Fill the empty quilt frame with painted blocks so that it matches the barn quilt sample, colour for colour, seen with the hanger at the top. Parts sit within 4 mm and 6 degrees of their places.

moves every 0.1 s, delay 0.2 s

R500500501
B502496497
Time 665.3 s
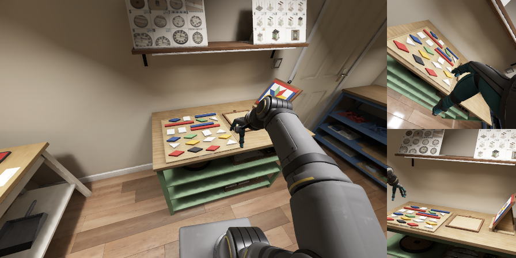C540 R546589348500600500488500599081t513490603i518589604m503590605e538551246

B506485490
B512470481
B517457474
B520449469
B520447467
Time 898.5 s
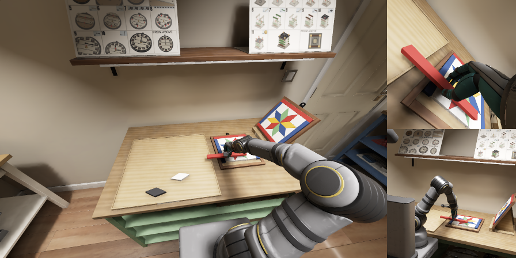C540 R555648369499600500487500599017t513524604i520554605m505554605e571562275

R535507487
R519505493
R509502497
hold
R501500500
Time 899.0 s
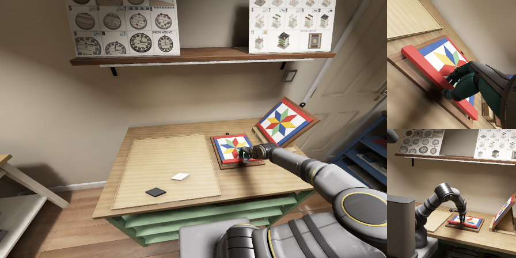C539 R571648364500600500487500599017t513524604i520554605m505554605e581566269

hold
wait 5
R499500501t500509498i500495499
hold
hold
hold
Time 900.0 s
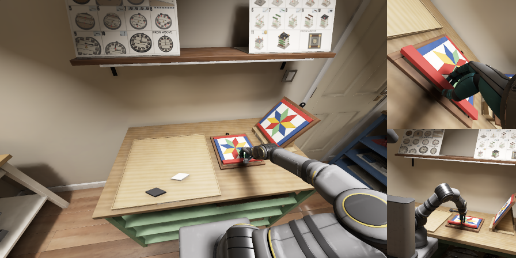C539 R571648364500600500487500599017t512524604i520554605m505555605e581566269

R501503500500500499500
R501506500499499498500
R501509500
R500509501
R500506504
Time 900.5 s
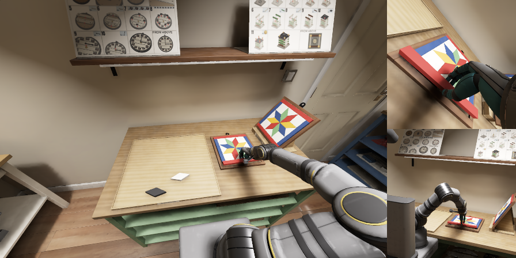C539 R571649364501600500487500599017t512524604i520554605m505555605e581566269

R499504507
R499501508
hold
Rt502509498
hold
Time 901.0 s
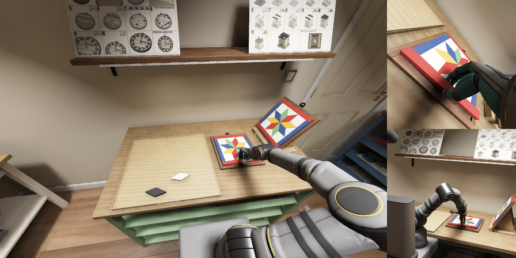C539 R571651366502600499486501599017t512524605i520554605m505554605e581566272

R500500500500499501500
R500500499500498501500
R501500499500498504500
R501500500499499506500
R501500500499500506500
R501500500499500504500
